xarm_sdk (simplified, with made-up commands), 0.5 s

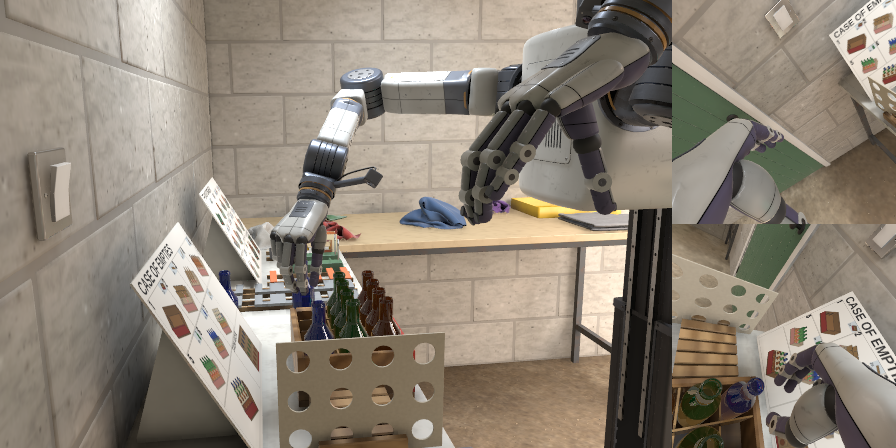R 514 -47 190, 0 4 -100, 57 82 3, 31, tips 15 24 124, 24 70 126, 6 69 125, -10 40 65, -22 40 58. L 349 431 389, 0 0 -100, -100 0 0, 96, tips 15 12 123, 21 -106 124, 4 -106 125, -13 -107 122, -28 -104 102. Base. Camera 580 895 467, -12 -97 -19, -99 13 -2
right.set_servo_cartesian([514.4, -47.0, 190.1, 178.3, -1.2, 145.3])
right.set_gripper_position(274)
right.move_thumb(14.6, 23.7, 124.2)
right.move_index(23.9, 69.9, 125.7)
right.move_middle(6.4, 69.4, 124.9)
right.move_ring(-9.6, 40.3, 65.2)
right.move_little(-21.6, 39.7, 58.3)
left.set_servo_cartesian([349.0, 430.5, 389.2, -180.0, -0.1, -90.0])
left.set_gripper_position(850)
left.move_thumb(15.0, 12.0, 123.1)
left.move_index(21.1, -105.7, 124.2)
left.move_middle(4.0, -106.2, 125.3)
left.move_ring(-12.6, -106.9, 121.5)
left.move_little(-28.2, -104.4, 102.2)
base.move(0.0, 0.0, 0.0)

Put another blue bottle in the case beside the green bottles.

right.set_servo_cartesian([586.9, -164.4, 188.8, 178.6, -0.5, 125.8])
right.set_gripper_position(277)
right.move_thumb(14.7, 23.0, 124.2)
right.move_index(23.9, 70.7, 125.7)
right.move_middle(6.4, 69.3, 124.9)
right.move_ring(-9.6, 40.4, 65.7)
right.move_little(-20.7, 38.7, 59.9)
left.set_servo_cartesian([348.6, 429.8, 389.7, -180.0, 0.0, -90.0])
